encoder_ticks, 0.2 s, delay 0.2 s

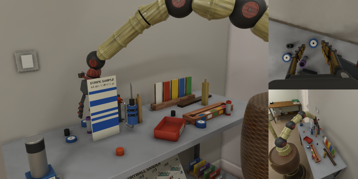R joints -31 56 11 58 -13 35 -150, 795 417 77, 35 6 -93, 19 -98 1, 66. Torso joints 295. Camera -116 905 442, 72 -64 -25, -67 -74 -4
1696,2687,2174,2710,1899,2448,336,66,295

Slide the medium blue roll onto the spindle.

1697,2700,2182,2707,1895,2424,336,66,295
